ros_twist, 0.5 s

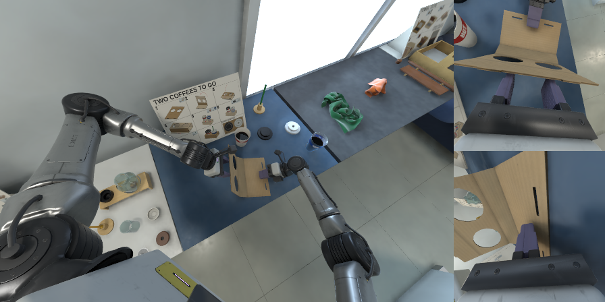R 494 -6 796, -43 65 -63, 35 -52 -78, 0. L 391 144 929, 32 -47 -82, -83 -56 0, 50. Base. Camera 214 31 1523, 38 22 -90, 51 -86 0

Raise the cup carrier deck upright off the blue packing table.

right_twist: {linear: {x: 0.000, y: 0.000, z: 0.000}, angular: {x: 0.00, y: 0.00, z: 0.00}}
right_gripper: {position: 0.001}
left_twist: {linear: {x: 0.044, y: -0.064, z: -0.008}, angular: {x: -0.55, y: -0.36, z: 0.00}}
left_gripper: {position: 0.050}
cmd_vel: {linear: {x: 0.000, y: 0.000}, angular: {z: 0.000}}
